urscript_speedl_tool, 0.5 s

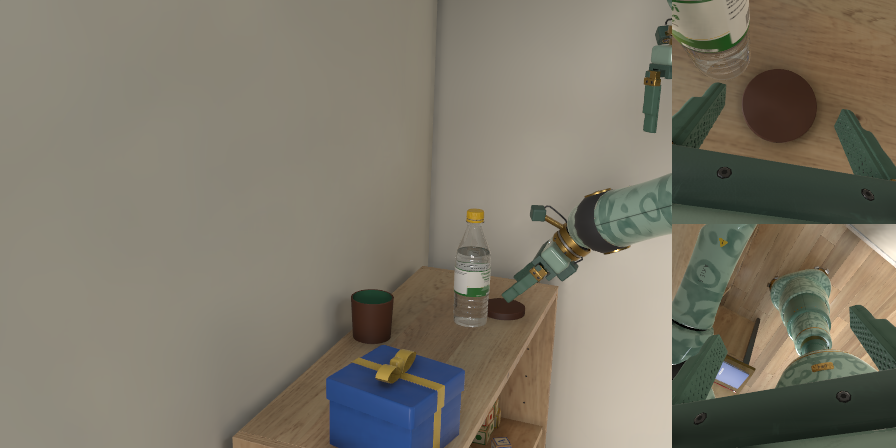R 552 218 1315, 0 100 0, 94 0 34, 110. L 342 555 1473, -64 72 27, 39 1 92, 98. Camera 1663, 0 28 96, 100 0 0

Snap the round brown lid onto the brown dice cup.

speedl(in_tool([0.000, 0.000, 0.000, 0.00, 0.00, 0.00]), a=5) # right
rq_move(0) # right
speedl(in_tool([-0.028, 0.000, 0.071, 0.00, 0.00, 0.00]), a=5) # left
rq_move(28) # left
